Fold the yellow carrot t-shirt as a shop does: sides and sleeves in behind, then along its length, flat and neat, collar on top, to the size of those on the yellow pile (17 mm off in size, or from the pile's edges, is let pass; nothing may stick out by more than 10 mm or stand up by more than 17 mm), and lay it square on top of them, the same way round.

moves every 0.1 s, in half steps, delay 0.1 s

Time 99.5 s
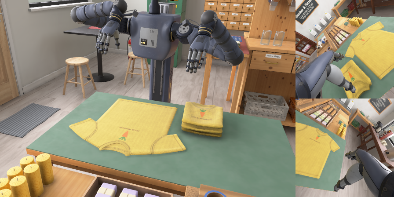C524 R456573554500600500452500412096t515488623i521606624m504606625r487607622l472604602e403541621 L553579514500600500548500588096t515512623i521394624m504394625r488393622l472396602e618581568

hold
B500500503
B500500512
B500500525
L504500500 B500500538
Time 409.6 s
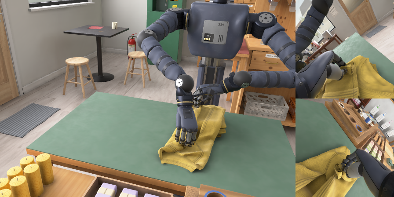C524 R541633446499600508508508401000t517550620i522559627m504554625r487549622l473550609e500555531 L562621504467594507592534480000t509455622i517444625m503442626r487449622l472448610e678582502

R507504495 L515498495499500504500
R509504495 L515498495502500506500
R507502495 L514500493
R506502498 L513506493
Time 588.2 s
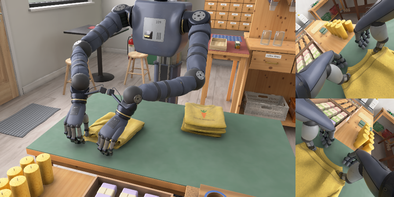C524 R439639458516598507476511404028t515525624i521568625m504569625r487569622l472571609e420575556 L466639444496599516567491574028t515474625i521432625m504432625r487431622l472430609e552589498

R499502503503500501500t500507499i500497500m500499500r500495500l500495500 L501502502502500499500t501494499i500502500m500501500r500506500l500506500
R502502504504500500500t501516496i500492498m500497499l500495500 L502504504t501488497i500505499m500502499
R502502504504500498500t502525491i500487496m500494498r500496500l500496500 L502504504503500496500t502481494i499510497m500505498r500504500
R502502504504500498500t503524491i499487496m500492498r500497500l500497500 L504502503t501482494i499510497m500505499
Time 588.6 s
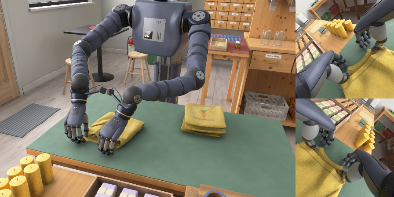C524 R439639459516598509476513404012t516537622i521562624m504566624r487564622l472567609e420575556 L466639445496599517567490574016t516466623i521435625m504434624r487436622l472435609e552589498

R500500504504500498500t502517493i499490497m500493499l500497500 L504500503504500498500t502480492i500511497m500506499
R500500504504500500500t501509496m500495499r500497500l500497500 L504500503504500498500t502481491i500511496m500507498r500502500l501502500
R499500503506500499500t502510495i500489496m500496499r500496500l500496500 L504500503504500498500t502484492i500512496m500506498r500503500l500503500
R501500502505500497500t502510496i500489497m500496500r500496500l500496500 L502500504503500496500t502487493m500505499r500503500l500504500
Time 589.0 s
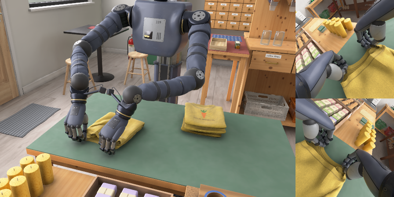C524 R439639460517598512476516404000t516550617i520558623m504558622r488561622l472563609e420575556 L467639445498598519566487574000t516450618i521442623m504441623r487438621l472436609e551588497

R501500502504500498500t502508497i500490497m500498500r500497500l500496500 Lt502491496i499512496m500502500r500503500l500504500
Rt501505499i500491498m500499501r500498500 L501500502502500499500t499519507i500498502m500496503r500499500l500499500
Rt499483507i500503502m500505503r500504500l500504500 Lr500498500
Rt499484506 L500500500r500497500
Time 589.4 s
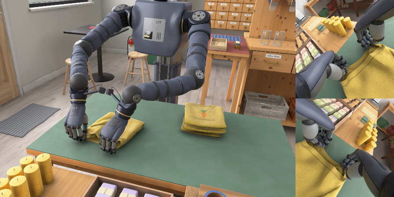C524 R440639460518597515476519405000t516550618i521557624m504555623r488557622l472558609e421574555 L467639446500598520566485574000t516451619i521442624m504443623r487442621l472440609e551588497

Li500498501
Ri500503501
Rt500498500i500503500m500502500 Lm500498501
Rm500502501 Li499498500
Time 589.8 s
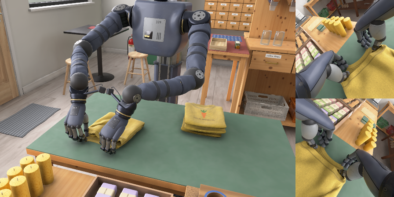C524 R440639460518597514476519405009t515535624i521559625m504559625r488561622l472563609e421574555 L467639446499598520566485574011t515467624i521441625m504441625r487439621l472437609e551588497

R499500498t500498500i500503500m500503501 L499500498i499497500m500497501l500499500
Ri500503500m500503501 L497498499
R500496496i500503501m500504501r500501500l500501500 L497496499t500501500i500497500m500497501r500499500l500499500
R500492496t500499500i500501500 L496492497
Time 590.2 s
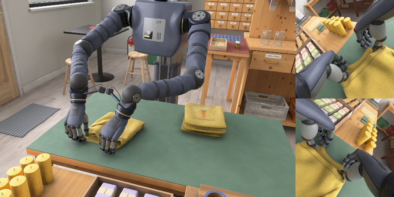C524 R439639460518597515476519405013t515533624i521562625m504560625r488561622l472563609e421574555 L467639446500598520566485574013t515467624i520438625m504439625r487439621l472437609e550587497

R498490496t500499500r500502500l500501500 L498490496t500502500i501499500r500499500l501499500
R499488498t500499500m500500499r500501500 L499488498i501501500
R497484499499504498500t500497500i500501500m500501499r500502500l500502500 L501484497503498501500t500503500i500499500m500499499r500498500l500497500
R496480500501508493500r500502500 L503480494506492503500i500499500r500498500
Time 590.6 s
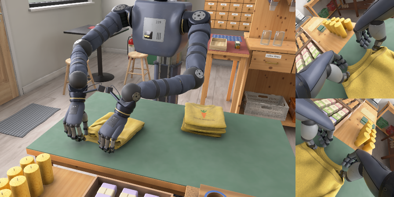C524 R439637459518597514476519405016t515532624i521563625m504563625r488563622l472564610e421573554 L466637445499598521566485574017t515469624i521437625m504437626r487437621l473436609e550587497

R488478504501512488500t500497500i500503500m500503500r500503500l501504500 L506476490510488506500t500503500i500497500m500497500r500497500l500497500
R485474506500512487500t500498500e478488509 L510472488512488505500l500498500
R482470505501512488500t500497500i500504500m500503500r500503500l500503500 L514470488514488504500t500503500i500497500m500497500r500496500l500497500
R480468506501514488500 L517468489512486505500m500498500
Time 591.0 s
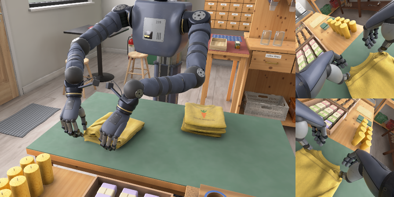C524 R437632460526596513471521407022t515529624i521565625m504566625r487566622l473568610e418572556 L467632443495596527561482577022t515472624i521435625m504435625r487435621l473432609e551585495

R483472507501514488500t500496500i500503500m500503500r500503500l500503500 L517472489512486505500t500503500i500497500m500497500r500497500l500497500
R485476506499512489500 L513476491512488505500r500498500
R487482505499518489500i500502500m500502500r500503500l500503500 L514482493512484505500t500503500i500497500m500498500r500498500l500497500
R489488508501526488500 L516488496509472504500
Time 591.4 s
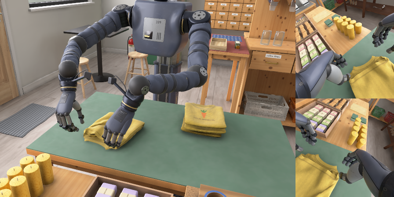C524 R434625461536593509462523411030t515524624i521569625m504569625r487569622l473571610e414570558 L471625441487593535553477581029t515475624i521431625m504431625r487430621l472429609e552583494

R492492511502534490500t500498500i500502500m500502500r500502500l500502500 L516492501508466503500t500502500i500498500m500498500r500498500l500498500
R495492512501536493500 L515492503506464503500
R494492514501536493500r500501500l500501500 L516492505506464503500t500502500i500499500m500498500r500498500l500499500
R496492518503536492500i500501500m500501500r500501500 L516494505508464503500r500499500l500499500e522510504
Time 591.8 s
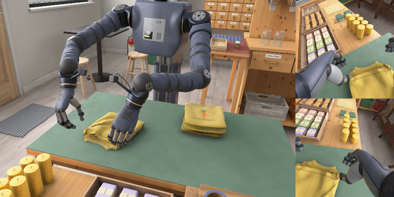C524 R432624463543590501445527421033t514523624i521571625m504571625r487571622l472573610e411571562 L473624441477590536535473590033t515477624i521429625m504429625r487429622l472427609e557586495

R496494518503536492500t501498500i500502500m500501500r500502500l500502500 L516494505508464503500i500499500m500498500r500499500l500498500
R498496517501536493500m500501500 L515494508508464503500i500499500m500499500r500499500
R500496518501536493500t500498500m500502500e491502514 L515496508506464503500t501502500i500498500m500499500r500498500l500498500
R500496518503536492500r500501500 L515498510506466503500m500499500r500499500
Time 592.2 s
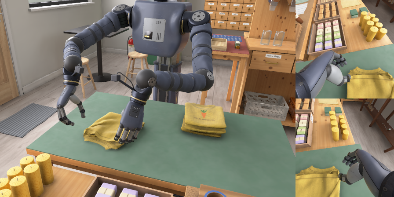C524 R432622466547587487425532441036t515521624i521573625m504572625r487573622l472575610e408573566 L477622442464587532507468595036t514478624i521428625m504427625r487427622l472425609e561588496

R502498517503534492500t500498500i500501500m500502500r500501500l500502500 L510498511508466503500t500502500i500498500m500498500r500499500
R501500515503534492500r500501500 L507500510508464503500r500499500l500499500
R501500511504534495500i500501500 L505498509508466498500
R504500507510530497500 L504500512508470494500
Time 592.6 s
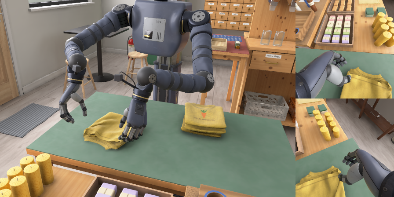C524 R432622469547585478416537460039t515520624i521574625m504574625r487574622l472577610e407574568 L479621444455585526485464592040t515480624i521426625m504426625r487426622l472424609e562591499

R507500505514526497500 L503500510508474489500
R509500504515526499500 L502502508510476488500
R509502504515526499500r500501500 L499502507510474488500
R509504504515526499500 L500504509510474488500
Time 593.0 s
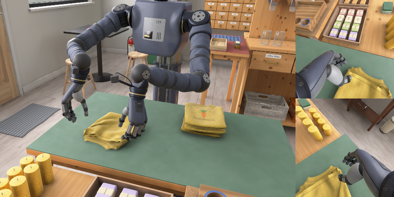C524 R433622470544586475410541483040t515519624i521574625m504575625r487575622l472577610e410574564 L479622446455587522464460584040t515480624i521426625m504425625r487425622l472423609e558591499

R511504503515526499500 L500504509510474488500
R513506502516526501500 L500506509510474488500
R516508501515526499500i500501500e527490470 L498506510509474486500t500501500l500499500
R516508501515526499500 L497508511510474488500e472486494
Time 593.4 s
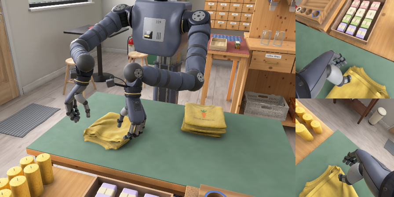C524 R435623471540589477409542506040t515519624i521574625m504575625r487575622l472577610e416574558 L480623448458589520444458572040t515480624i521426625m504425625r487425622l472423609e551590499

R515508499515526499500 L496508509510474488500e477480490
R518508500515526499500 L497510508510474488500e478476489
R518510500515526499500t500499500 L496510509510474488500i500499500r500499500e477474490
R519510497513526500500 L494510510510474488500e473474492
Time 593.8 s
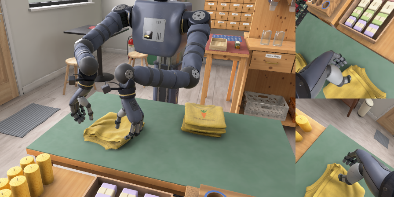C524 R439625471536591480414541531041t515519624i521575625m504575625r487575622l472577610e423572552 L479625450463591518426460554041t515481624i521425625m504425625r487425622l472422609e545587498

R514510497512520501500 L496508509506482490500e478480493
L497504504503492496500
R502500499 L500500500502498499500
L501500502
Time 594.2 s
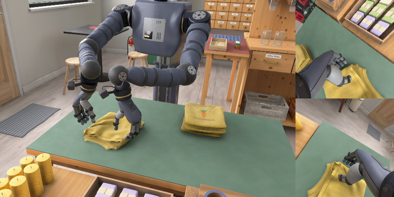C524 R441627471534592482418538544041t515518624i521575625m504575625r487575622l472577610e430571547 L478627451466592518418462543041t515481624i521425625m504425625r487424622l472422609e541583496

hold
R498502501 L500502500
R500506500 L499504498
R500510500 L500508500e504496495
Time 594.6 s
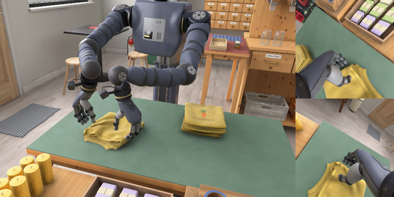C524 R441627471534592482418538543041t515518624i521575625m504575625r487575622l472577610e430570547 L478627451466592518418462543041t515481624i521425625m504425625r487424622l472422609e541582496

R500512500 L500512500e508494494
R500516500 L500518500e507496496
R500520500 L500522500e505498497
R500522500 L500522500e504498498
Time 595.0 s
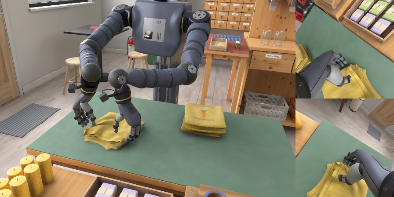C524 R441630471534592482418538543041t515518624i521575625m504575625r487575622l472577610e431572547 L478630451466592518419462544041t515481624i521425625m504425625r487424622l472422609e542582496

R500524500 L502522499e504500500
R501522502 L500520500e503500501
R501518502 L501518502
R500514500 L500514500
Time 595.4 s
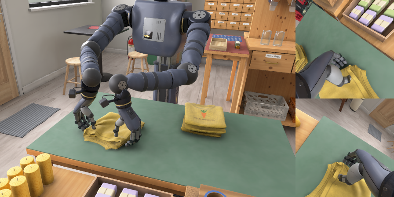C524 R441635471534592482418538543041t515518624i521575625m504575625r487575622l472577610e432573547 L478635451466592518418462543041t515481624i521425625m504425625r487424622l472422609e542582495

R500510500 L500512500
R502506499t500503500i500499500r500494500l500495500 L498506501t500498500i500502500m500501500r500506500l500506500
R502504499t501509499i500496500m500498500 L497504504t501492499i500504499m500502499
R504502498t500502500i500499500m500499500l500496500 Lt500498500i500501500m500501500
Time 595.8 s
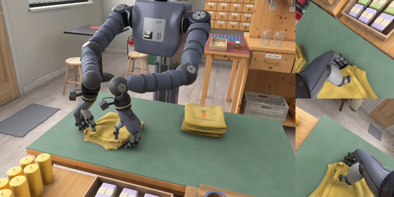C524 R441637471534592482418538543040t515520624i521575625m504575625r487572622l472574610e433574547 L478637451466592518418462544040t515480624i521426625m504426625r487427622l472426610e542582496

Rt501511498i500494499m500496499r500498500l500497500 L496502502t501490498i500506499m500503499r500503500l500502500
R504500498t500500501i500497500m500497500r500501500l500500499 Lt500500501i500502501m500502501r500499500l501500500
R504502498t500507499i500496500m500498500r500498500l500498500 L496500502t500494500i500503500m500502500r500502500l500502500
R504502498t501518495i500490498m500495499r500497500l500497500 L496500502t501486496i499507498m500505499r500503500l500503500
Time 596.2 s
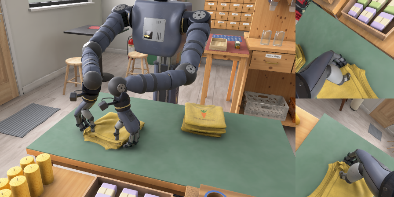C524 R442638470534592482418538543028t516527624i521569625m504571625r487570622l472571609e434574547 L477638451466592518418462544030t516474624i521430625m504428625r487430622l472428610e541582496

Rt503530488i499483495m500491497r500496500l500496500 L496502502t500499500i500502500m500501500
R504500500t503526489i499485495m500491497r500496500l500496500 L496502502t500493498i500506499m500503499r500504500l500504500
R504502498t501512496i500492498m500494499r500496500l500496500 Lt501485495i500510498m500505499
R504502498t501508497m500496500r500496500l500496500 L497500504t503472488i499517494m500509497r500503500l500503500
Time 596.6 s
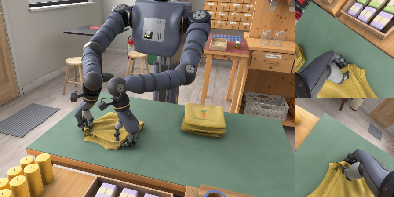C524 R442638470534592482418538543001t516546618i520560623m504563623r487566622l472567609e435574546 L477638452466592518418462544020t516467623i521434625m504431625r487434622l472432610e541582496

R504500498t501506498r500496500l500496500 L496502502m500508498r500503500l500503500
R504500498m500496500r500496500l500496500 L496502502t502483492i500513496m500507499r500503500l500503500
R504502498t500504499i499492498 L496502502t502485493i500513496r500503500l500503500
Rt500502500i499494499m500498500r500498500 L496502502t502488495i500512496r500503500l500503500
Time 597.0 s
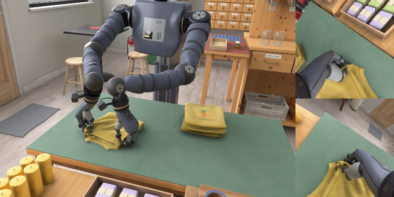C524 R443638469534592482418538543000t517546619i521561624m504561624r487561622l472562609e436574546 L476638452466592518418462544000t516454619i521440623m504439623r487438622l472436610e540582497

Rt499499501i500495499r500498500l500498500 Lt501492497i499510497r500504500l501504500
Rt499497502i500497499m500499500r500498500 Lt500497500i499508498m500501500
Rt499495503i500498500m500500501 Lt500501501i499505499
Rt499495502i500499500l501499500 Lt499503502i500504500m500500501r500502500l500501500
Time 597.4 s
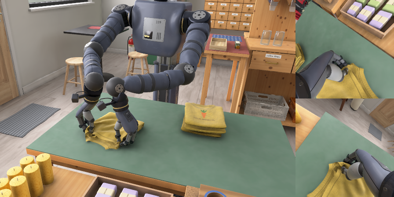C524 R444638469534592482418538543001t516543621i521559624m504560624r487558622l472560609e436574546 L476638452466592518418462544000t516455620i521440624m504440624r487442622l473440610e540582497

Rt500496502i500500501r500498500 Lt499504502i500503500m500500501
Rt500497501l500498500 Lt499505502i500502500m500499501l500501500
Rt500497501 Lm500500501r500502500l500502500
Rt500499500m500499500r500498500l500498500 Lt500503501
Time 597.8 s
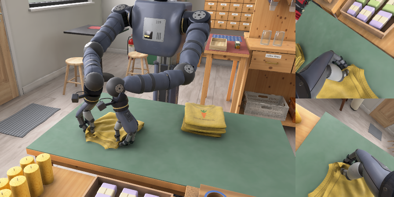C524 R444638469534592482418538543006t515538623i521559625m504560625r487556622l473558609e436574546 L476638452466592518418462544004t515460622i521442625m504440625r487444622l473441610e540582497

Rt500499500 Lt500502501
hold
Ll500501500
Lr500501500
Rt500499500 Lt500501500
Ri500501500
R500500500498500496500m500501500r500501500l500501500 L501498502502500504500i500499500
R500498500493500488500t500497501i500503500m500502500r500504500l500504500 L500496500507500512500t500503501i500497501m500498500r500496500l500496500
R501498502490500481500t500493501i500506500m500506500r500508499l500507500 L500496500509500518500t500507501i500493501m500495500r500492500l500494500
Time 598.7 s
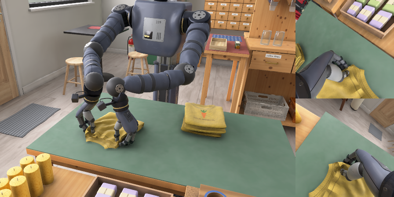C524 R444638469534592482419539543008t515536623i521559625m504560625r487555622l473557609e436574546 L476638452465592519419461543008t515464624i521442625m504440626r487446622l473444610e540583497

R503496501491500482500t500490501i500509501m500508501r500512500l499512500 L498496501509500518500t500511501i500490501m500492500r500487500l500490500
R502496499494500489500t500493500i500506500m500505500l500508500 L498496501507500512500t500506500i500495500m500496500r500491500l501493500
R504496498t500494500i500505500m500504500r500508500l500508500 L496496502502500504500t500506500i500495500m500495500r500492500l500492500
R504498498501500502500t500498500i500501500m500501500r500503500l501503500 L496500502498500496500t500502500i500498500m500499500r500497500
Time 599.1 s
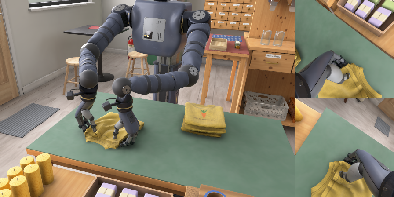C524 R444637469545586476424551540025t515527624i521567626m504567625r487566622l472568609e431576550 L475637453455586524424449540025t515473625i521433626m504433626r487434622l473435610e544584496

R504500498505500509500r500501500l500502500 L496500502495500491500m500499500
R504502498506500511500t500504500r500494500l500495500 L496502502494500489500t500498500i500502500m500502500r500502500l500500499
R504502498505500509500t501509498i500497499m500498499 L496502502496500493500l500501500
R504502498t501517496i500493498m500496499 L498502501497500495500t500497500i500503500m500501500r500506500l500505500
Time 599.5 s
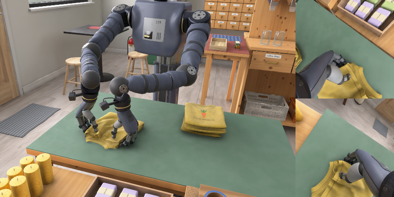C524 R445637469541589478422546542027t515526624i521568626m504568625r487568622l472570609e433575548 L474637453460589522422454542028t515474625i521432626m504432626r487431622l473430609e542583497

R504502498t502523492i500488497m501494498r500498500l500498500 L497502504t501492498i500505498m500502499r500507500l500507500
R504502498t503526489i500486496m501492498 L496502505500500500500t501486496i500508497m500504498
R504502498499500498500t502518492i500489497m500493498r500498500l500497500 L496502502502500504500t502479493i500511497m500506498
R504500498498500496500t502513495r500497500l500497500 L498500501t503476490i500512496m500507498
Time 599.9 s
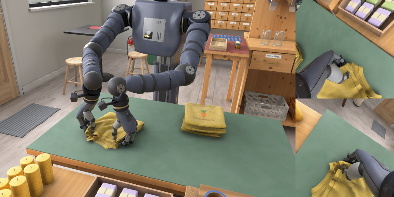C524 R445638468539590479421544542001t516546619i521561624m504563624r487563622l472565609e435575547 L474638453462590521421456542014t515466623i521438624m504435624r487439622l472437609e541583497

R503500501498500496500t501510496i499490497r500497500l500497500 L498500501502500504500t503479490i499512496m501506498r500501500l500501500
R501500502498500496500t501507497i499491497m500495499r500496500l500497500 L498500501502500504500t502484493i499511496r500502500l500502500
Rt500501500i499494499m500497500 Lt501488495i500510497m500504499r500502500l500502500
Rt499497501i500496499m500498500l500498500 Lt501491497i500508498m500503500r500503500l500502500
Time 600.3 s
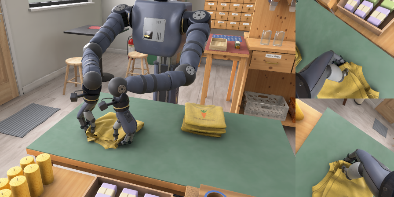C524 R446638468541589478422546542000t517547620i521561624m504562624r487560622l472562609e434576547 L473638454459589522422454542003t516457620i520441624m504439623r487440622l472438609e541584497

Rt499495502i500497499 Lt501496499i500506499m500502500l500502500
Rt499495502i500499500r500499500l500499500 Lt500499500i500504499m500501500l500502500
R500500500t500496502m500500501 Lt500500501i500503499r500502500
Rt500496502i500501501m500501501 Lt500501501i500502500l500501500
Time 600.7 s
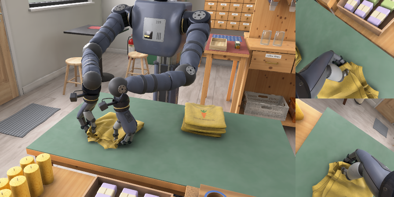C524 R446638468542588478422547541002t516542621i521559624m504560624r487558622l472560609e434576548 L473638454459588522422453542004t516459622i521441625m504439624r487442622l472441609e541584497

Rr500499500l500499500 Lt500502501i500501500
Rr500498500 Lm500500501l500501500
Rm500499500l501498500 Lt500502501
Rt500499500
Lr500501499l500501500
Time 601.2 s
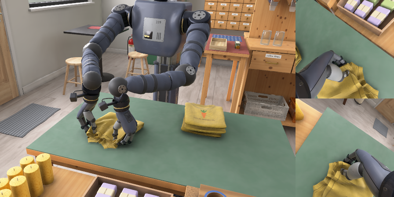C524 R446638468541588478422547541007t515537624i521560625m504560625r487556622l473557609e434576548 L473638454459588522422453542008t516463624i521442625m504439625r487444622l472442609e541584497

Lt500501500m500501500
R496500502 L504500498r500501500
R495500503 L505500497
R493500504 L507500496t500501500
R491500505 L507500496
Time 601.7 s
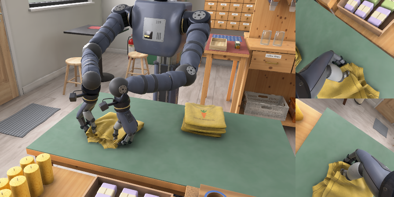C524 R445638469541588478422547541008t515537624i521560625m504560625r487556622l473557609e434576548 L474638453459588522422453542009t515464624i521442625m504440625r487445622l472443609e542584497

R491500505 L509500495
R493500504 L509500495i500499501
R495500503 L508500498
R495500503501500502500t500499500i500501500m500501500l500501500 L506500499499500498500
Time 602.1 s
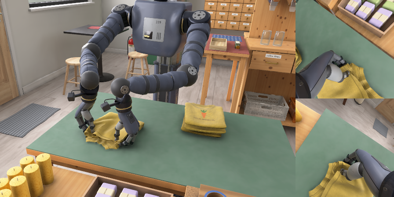C524 R444638469541588478422547541008t515537624i521560625m504560625r487556622l473557609e432576549 L476638452459588522422453542009t515465624i521442625m504440625r487445622l472443609e543584497

R495498503505500509500t500497501i500502500m500502500r500504500l499504500 L504500498495500491500t500502500i500498500m500498500r500496500l500496500
R495498503507500512500t500492501i500505500m500506500r500509500l499509500 L505498497492500489500t500506501i500494500m500495500r500491500l501492500
R495496503506500511500t500490500i500507500m500508500r500511500l500508500 L507496496493500490500t500509501i500491500m500492500r500489500l500491500
R492498506504500507500t500493500i500505500m500505500r500508500l501508500 L511498494496500493500t500506500i500494500m500495500r500491500l500491500
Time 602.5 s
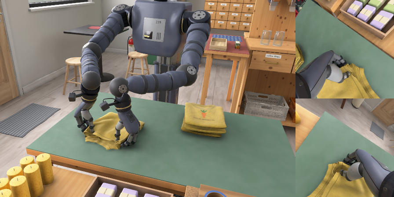C524 R442638470537591480420542543014t515533624i521563625m504562625r487560622l472561609e433575548 L477638452463591519420458543014t515467624i521439626m504438625r487441622l472439609e542583497

R489498508t500493500i500506500m500506500r500508500l500509500 L511498494t500507500i500493500m500493500r500491500l500490500
R488498507t500495500i500505500m500505500r500506500 L511496494t500504500i500496500m500496500r500495500l500494500
R489494506t500494500i500505500m500506500r500506500l500506500 L511494494t500506500i500495500m500495500r500494500l500494500
R491490505499500498500t500495500i500504500r500504500l500504500 L509492495501500502500i500496500m500496500l500496500
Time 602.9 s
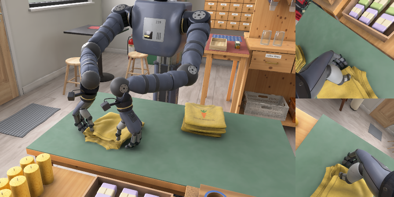C524 R440638471534592482419539543031t515524624i521570625m504570625r487571622l472573609e432575548 L479637450466592518418462544032t515476625i521430626m504430625r487429622l472428609e543583496

R491488505498500496500 L507488496502500504500r500497500
R494482505498500496500 L505482497502500504500t500502500l500498500
R497476504 L504474498
R498470501e487484500 L502468499e508486489
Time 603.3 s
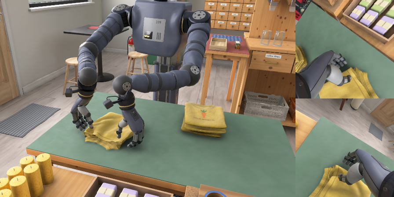C524 R438634472536591481419541543040t515519624i521574625m504574625r487575622l472576609e429575550 L481634449464592519419460543040t515480624i521426626m504426625r487425622l472423609e545583495

R500464500 L502464499
R500466500 L503468501
R500480500 L501480502
hold
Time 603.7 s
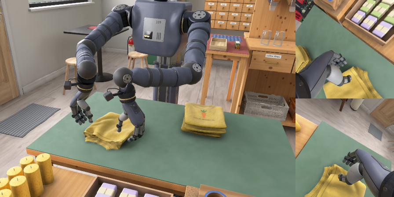C524 R438627472536591481419541543040t515519624i521574625m504574625r487575622l472576609e427572550 L481627449464592519419460543040t515481624i521426626m504426625r487425622l472423609e546580493

hold
hold
R492494511499498498500i500501500m500501500r500501500l500501500 L502492499496512505500t500501500i500499500m500499500r500498500l500499500
R484486522496496497500t500499500l500502500 L506484499491526509500t500503500i500498500m500497500r500497500l500498500
R480484526495496498500 L509482500489530513500i500498500m500498500l500498500
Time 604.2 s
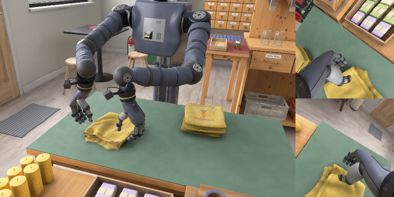C524 R437627473536591481419541542040t515519624i521575625m504574625r487575622l472577609e425572550 L481626449464591519421459546041t515481624i521425626m504425625r487425622l472423609e548580493

R480484526496496497500t500499500i500501500m500501500r500501500 L505482502489532513500t500503500i500497500m500498500r500498500l500497500
R480484526496496497500t500499500 L505484502488532511500
R480484526496494497500t500499500i500501500m500501500r500501500l500501500 L505486502488530511500t500502500i500497500m500497500r500498500l500498500
R481486528496494497500t500499500 L504486503488530511500m500498500
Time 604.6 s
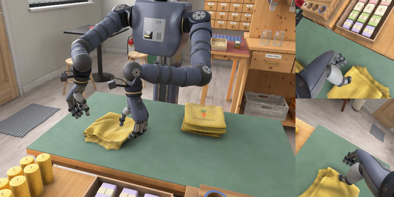C524 R433623479538590479419544538042t515518624i521576625m504576625r487576622l472578610e417574557 L483623449461590520439458567047t515484624i521422626m504423625r487422622l472420609e558582492

R482486530496496497500t500498500i500501500m500501500r500501500 L504488503489530513500t500502500i500498500m500497500r500497500l500498500
R481488533496496497500t500499500 L502490504489530513500
R480486531496496497500t500499500i500501500m500501500r500502500l500501500 L503490505488530511500t500503500i500498500m500498500r500497500l500497500e541498501
R480488531496496497500 L503494505488530511500e541498501
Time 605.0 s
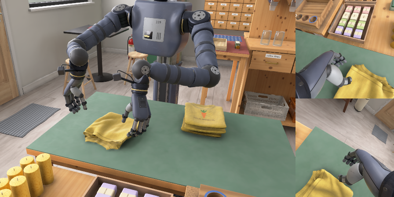C524 R429620485541588477418546534045t515517624i521577625m504577625r487577622l472579610e410575564 L483620450457588521459460582052t515486624i521420626m504419625r487419622l472418609e566583493

R481490533496494497500t500499500i500501500m500502500l500502500 L503496505489532510500t501503500i500497500m500497500r500497500l500497500
R480490535496494497500 L499498507491530505500m500498500
R479488534495496496500t500498500i500501500r500501500e470494538 L498498510490528498500t500503500i500497500m500497500r500497500l501497500
R479492534496496497500i500501500 L495500516489528497500
